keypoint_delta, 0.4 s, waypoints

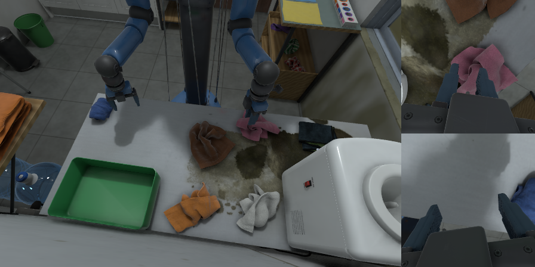R -324 700 504, -3 100 -1, -95 -3 -30, 90. L 222 653 408, 1 99 -15, -19 15 97, 30. Base. Camera 1540, 2 89 46, 100 -2 0

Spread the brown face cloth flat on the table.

R638503480479504527511498464 L456524496512500514470505514 B500500500
